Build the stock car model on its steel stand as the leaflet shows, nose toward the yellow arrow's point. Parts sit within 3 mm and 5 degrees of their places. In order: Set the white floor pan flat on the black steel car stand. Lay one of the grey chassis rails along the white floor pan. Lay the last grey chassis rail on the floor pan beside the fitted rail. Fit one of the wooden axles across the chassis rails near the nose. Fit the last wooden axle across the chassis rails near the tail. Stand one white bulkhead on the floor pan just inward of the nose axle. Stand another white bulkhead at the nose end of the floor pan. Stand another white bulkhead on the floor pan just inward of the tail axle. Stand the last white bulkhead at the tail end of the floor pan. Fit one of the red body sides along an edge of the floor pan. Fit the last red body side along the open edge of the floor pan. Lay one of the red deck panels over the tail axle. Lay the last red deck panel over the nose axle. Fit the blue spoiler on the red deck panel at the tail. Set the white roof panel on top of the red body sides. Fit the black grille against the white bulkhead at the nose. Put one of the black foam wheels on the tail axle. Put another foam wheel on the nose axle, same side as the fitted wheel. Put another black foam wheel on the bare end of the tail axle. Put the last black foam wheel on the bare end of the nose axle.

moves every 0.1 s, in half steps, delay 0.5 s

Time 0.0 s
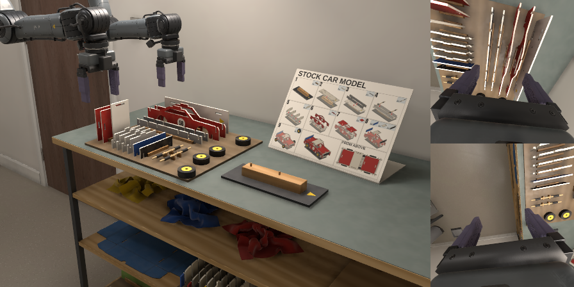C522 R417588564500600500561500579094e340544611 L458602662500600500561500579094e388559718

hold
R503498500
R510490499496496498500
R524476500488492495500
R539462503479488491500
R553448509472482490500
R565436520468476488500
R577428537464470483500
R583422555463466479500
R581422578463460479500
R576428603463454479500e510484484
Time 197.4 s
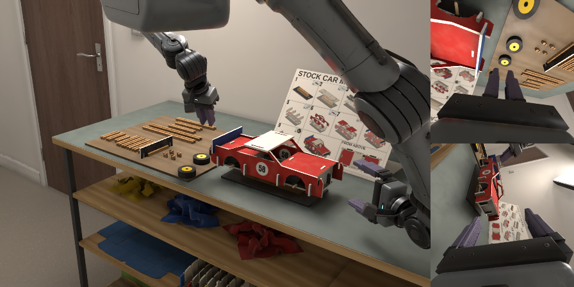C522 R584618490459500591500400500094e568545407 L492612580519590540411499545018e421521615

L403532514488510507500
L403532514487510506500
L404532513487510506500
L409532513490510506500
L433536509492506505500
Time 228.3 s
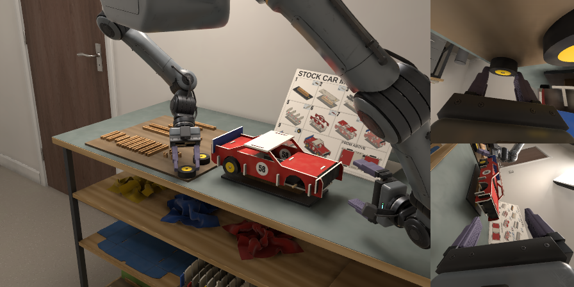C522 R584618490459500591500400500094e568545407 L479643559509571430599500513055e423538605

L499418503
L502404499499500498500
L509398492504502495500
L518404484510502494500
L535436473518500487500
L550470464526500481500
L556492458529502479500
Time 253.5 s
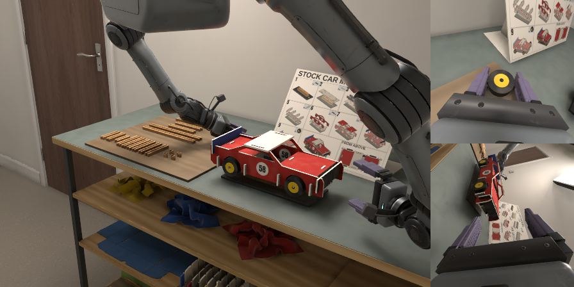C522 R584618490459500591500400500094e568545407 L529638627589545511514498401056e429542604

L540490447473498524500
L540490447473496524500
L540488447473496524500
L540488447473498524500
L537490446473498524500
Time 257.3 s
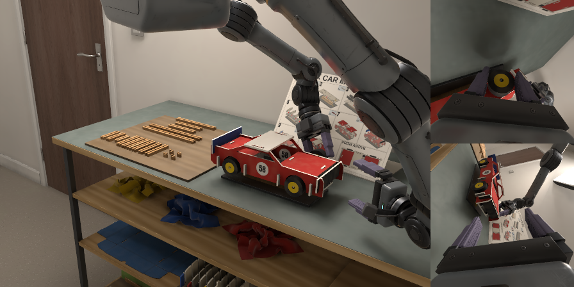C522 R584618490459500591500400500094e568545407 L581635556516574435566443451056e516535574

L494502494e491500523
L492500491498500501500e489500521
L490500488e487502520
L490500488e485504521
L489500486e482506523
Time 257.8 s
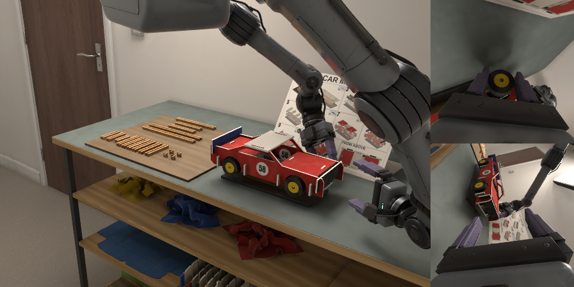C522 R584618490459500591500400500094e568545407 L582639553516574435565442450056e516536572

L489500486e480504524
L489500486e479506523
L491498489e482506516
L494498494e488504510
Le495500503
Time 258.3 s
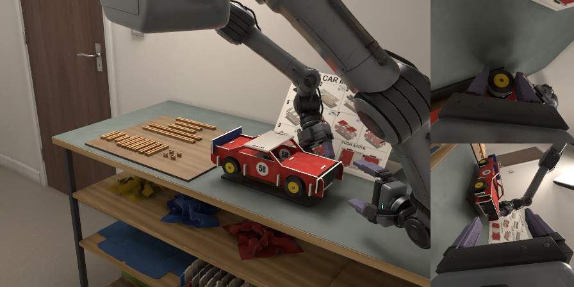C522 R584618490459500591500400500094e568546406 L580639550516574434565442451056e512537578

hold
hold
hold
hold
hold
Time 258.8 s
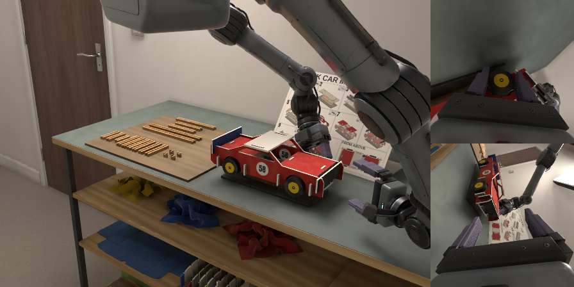C522 R584618490459500591500400500094e568545406 L578639548516574434565442451056e509538582

hold
L500500500500500500511
hold
hold
hold
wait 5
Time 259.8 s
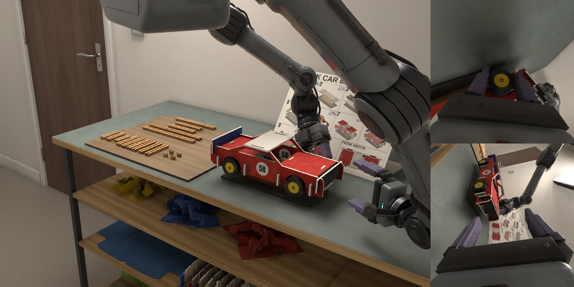C522 R584618490459500591500400500094e568545407 L578639548516574434565442451066e509538582

L505488518
L507472538500500500528
L502446541
L493424530
L493410526
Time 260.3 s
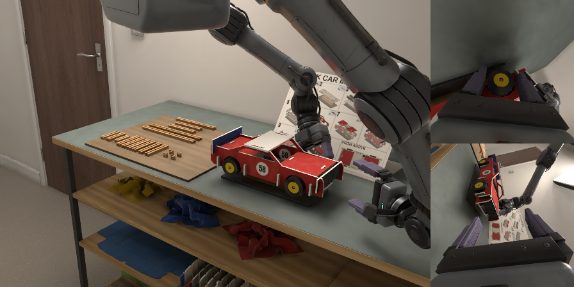C522 R584618490459500591500400500094e568545406 L578639548516574434565442451067e509538582

L496408519
L497424514
L496446509
L498472504
hold
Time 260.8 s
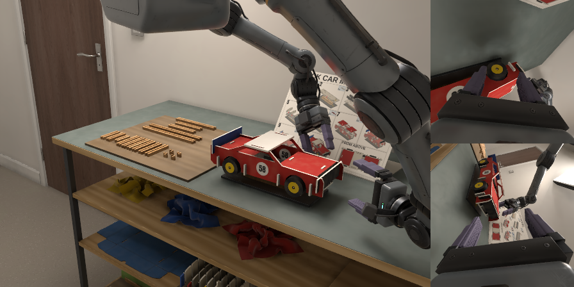C522 R584618490459500591500400500094e568545407 L578622557516574435565443451079e502532597

hold
hold
L500500500
hold
hold
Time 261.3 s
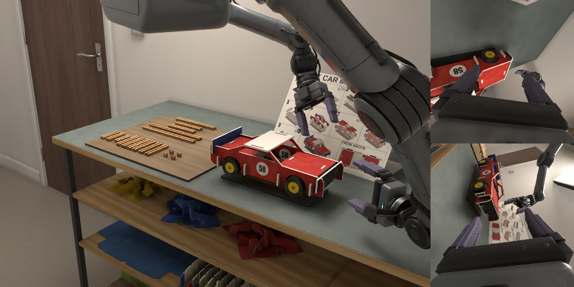C522 R584618490459500591500400500094e568545406 L577610559516574435565443451094e498527604

hold
hold
hold
hold
hold
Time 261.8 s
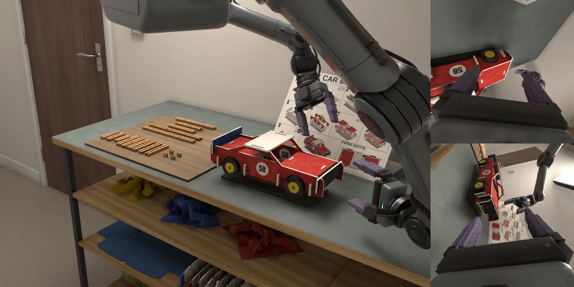C522 R584618490459500591500400500094e568545406 L577610559516574434565442451094e498527603

hold
hold
hold
hold
hold
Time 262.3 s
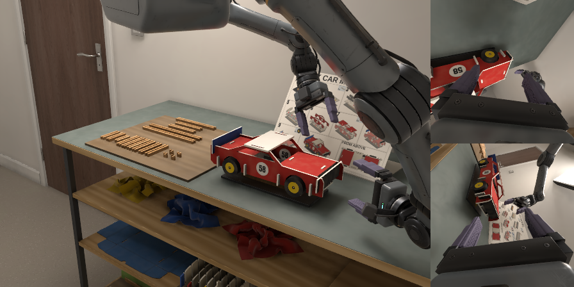C522 R584618490459500591500400500094e568545406 L577610559516574434565442451094e498527603

done
